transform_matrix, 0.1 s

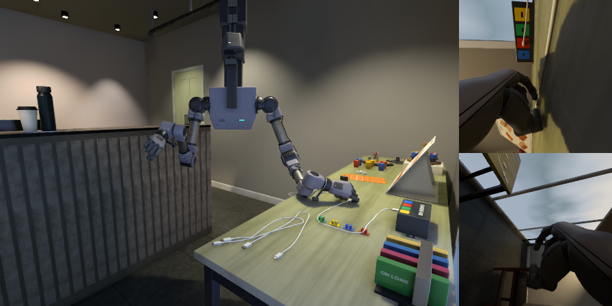R 509 -346 1030, 46 -50 -73, 84 51 18, 16, tips 16 25 108, 23 68 109, 5 44 74, -11 40 66, -27 38 59. L 364 612 825, -49 64 -59, -67 -71 -22, 8, tips 14 -30 108, 22 -61 110, 5 -44 74, -11 -40 66, -27 -38 60. Base. Camera 1507 154 1239, -98 -12 -16, -12 99 0
right matrix: -0.285 0.840 0.461 0.509 0.699 0.511 -0.501 -0.346 -0.657 0.180 -0.733 1.030; gripper: 0.016; thumb: 0.016 0.025 0.108; index: 0.023 0.068 0.109; middle: 0.005 0.044 0.074; ring: -0.011 0.040 0.066; little: -0.027 0.038 0.059
left matrix: 0.560 -0.665 -0.494 0.364 -0.284 -0.714 0.640 0.612 -0.779 -0.218 -0.589 0.825; gripper: 0.008; thumb: 0.014 -0.030 0.108; index: 0.022 -0.061 0.110; middle: 0.005 -0.044 0.074; ring: -0.011 -0.040 0.066; little: -0.027 -0.038 0.060
base: 0.000 0.000 0.000

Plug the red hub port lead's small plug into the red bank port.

right matrix: -0.285 0.840 0.461 0.509 0.698 0.511 -0.501 -0.346 -0.657 0.180 -0.733 1.030; gripper: 0.015; thumb: 0.015 0.025 0.108; index: 0.023 0.068 0.110; middle: 0.005 0.043 0.075; little: -0.027 0.038 0.060
left matrix: 0.562 -0.664 -0.494 0.364 -0.283 -0.715 0.640 0.612 -0.778 -0.220 -0.589 0.824; gripper: 0.004; thumb: 0.016 -0.031 0.108; index: 0.021 -0.056 0.110; ring: -0.012 -0.040 0.066
